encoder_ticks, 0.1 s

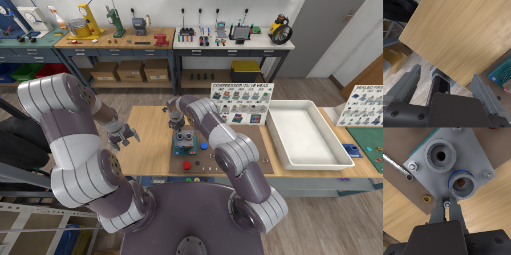R joints -32 57 19 56 0 48 150, 501 87 132, -1 0 -100, -88 47 0, 12. L joints 25 14 30 108 0 27 4, 364 332 216, 1 0 -100, 49 -87 0, 94. Torso joints 856. Base. Head 0 55. Camera 15 1 861, 57 0 -82, 0 -100 0
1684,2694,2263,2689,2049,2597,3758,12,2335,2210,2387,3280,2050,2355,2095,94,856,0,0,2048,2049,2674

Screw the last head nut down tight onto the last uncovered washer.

1682,2693,2264,2690,2047,2594,3756,8,2336,2210,2387,3279,2050,2355,2094,94,856,0,0,2048,2048,2674
